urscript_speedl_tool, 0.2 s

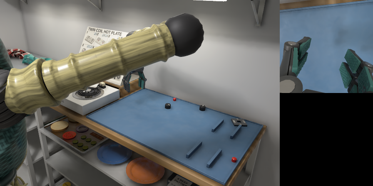R -27 466 1121, -1 100 1, 88 0 47, 71. Base. Camera 1444, 0 41 91, 100 0 0

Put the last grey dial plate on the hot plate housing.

speedl(in_tool([-0.186, 0.152, 0.013, 0.00, -0.03, 0.26]), a=5)
rq_move(94)
set_base([0.000, 0.000, 0.00])
